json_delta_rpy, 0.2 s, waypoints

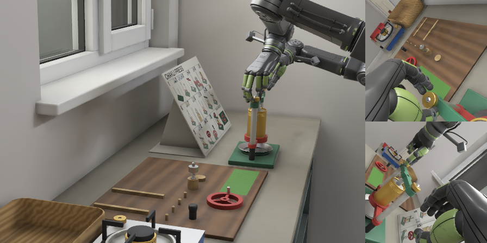R 553 -133 207, 11 59 -80, -15 80 58, 30, tips 15 25 124, 21 69 125, 4 70 125, -12 70 122, -28 72 109. L 456 133 217, -1 -1 -100, -8 -100 1, 28, tips 16 -25 125, 23 -68 126, 7 -68 125, -10 -40 66, -22 -39 59. Base. Camera -394 1657 588, 57 -78 -25, -80 -60 2

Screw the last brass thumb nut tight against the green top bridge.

{"right": {"position": {"x": 0.1, "y": 0.3, "z": 0.0}, "rotation": {"roll": -0.9, "pitch": -0.1, "yaw": 0.1}, "grip": 0.32, "thumb": {"thumb_x": 0.0, "thumb_y": -0.4, "thumb_z": 0.1}, "index": {"index_x": 0.0, "index_y": 0.7, "index_z": -0.2}, "middle": {"middle_x": 0.2, "middle_y": 0.2, "middle_z": -0.2}, "little": {"little_x": 0.1, "little_y": -0.1, "little_z": 0.0}}, "left": {"position": {"x": -0.4, "y": 0.2, "z": 0.0}, "rotation": {"roll": 0.1, "pitch": 0.1, "yaw": -1.3}, "grip": 0.20, "thumb": {"thumb_x": -1.2, "thumb_y": -0.3, "thumb_z": -0.4}, "index": {"index_x": 0.1, "index_y": 10.0, "index_z": 0.1}, "middle": {"middle_x": 0.0, "middle_y": 8.6, "middle_z": 0.1}, "ring": {"ring_x": 0.0, "ring_y": 0.2, "ring_z": -0.7}, "little": {"little_x": 0.6, "little_y": 0.0, "little_z": 0.5}}, "base": {"forward": -0.1, "left": -0.2, "turn_left": 0.0}}
